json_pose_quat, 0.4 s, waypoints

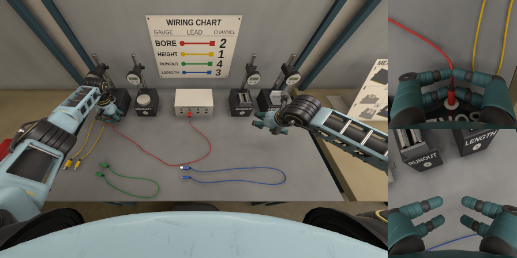R 455 -307 128, 41 -8 -91, -30 -95 -6, 26, tips 19 -21 109, 19 21 109, -19 21 109, -19 -21 109. L 556 434 18, -9 16 -98, 0 99 16, 0, tips 19 5 107, 19 -5 108, -19 -12 109, -19 10 108. Base. Head 0 57. Camera 120 0 619, 54 0 -84, 0 -100 0
{"right": {"position": [0.455, -0.307, 0.128], "rotation": [0.005, 0.964, -0.157, 0.214], "gripper": 0.026, "thumb": [0.019, -0.021, 0.109], "index": [0.019, 0.021, 0.109], "middle": [-0.019, 0.021, 0.109], "ring": [-0.019, -0.021, 0.109]}, "left": {"position": [0.556, 0.434, 0.018], "rotation": [0.044, 0.004, -0.996, -0.081], "gripper": 0.000, "thumb": [0.019, 0.005, 0.107], "index": [0.019, -0.005, 0.108], "middle": [-0.019, -0.012, 0.109], "ring": [-0.019, 0.010, 0.108]}, "base": [0.000, 0.000, 0.000], "head": [-0.002, 0.999]}

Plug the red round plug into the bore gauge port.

{"right": {"position": [0.456, -0.307, 0.127], "index": [0.019, 0.022, 0.109]}, "left": {"position": [0.554, 0.432, 0.020], "thumb": [0.019, -0.006, 0.097], "index": [0.019, 0.013, 0.090], "middle": [-0.019, 0.008, 0.090], "ring": [-0.019, -0.009, 0.090]}, "base": [0.000, 0.000, -0.001], "head": [-0.004, 0.998]}
